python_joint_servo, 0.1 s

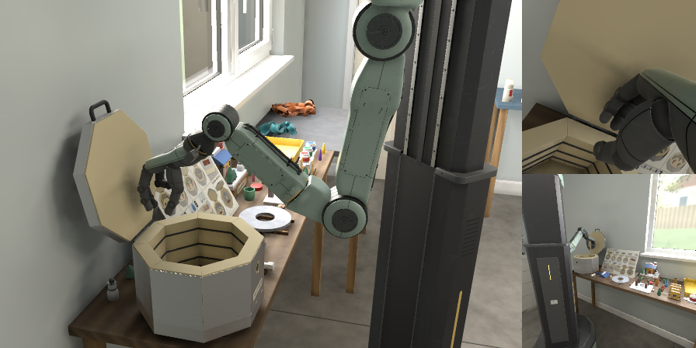R joints 36 1 130 -7 -88 15, 466 -285 271, 13 -3 -99, 61 -79 10, 28, tips 19 33 149, 30 79 150, 8 80 149, -14 48 80. Torso joints 721. Base. Camera 833 891 846, -44 -81 -38, -88 47 1
arm.servo_j([0.626, 0.020, 2.266, -0.130, -1.543, 0.261])
arm.gripper.move(0.028)
arm.move_thumb(0.019, 0.033, 0.149)
arm.move_index(0.030, 0.079, 0.150)
arm.move_middle(0.008, 0.080, 0.149)
arm.move_ring(-0.014, 0.048, 0.080)
torso.move(0.721)
base.move(0.000, 0.000, 0.000)

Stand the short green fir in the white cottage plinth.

arm.servo_j([0.741, -0.008, 2.260, 0.024, -1.473, 0.037])
arm.move_thumb(0.019, 0.033, 0.148)
arm.move_ring(-0.014, 0.048, 0.079)
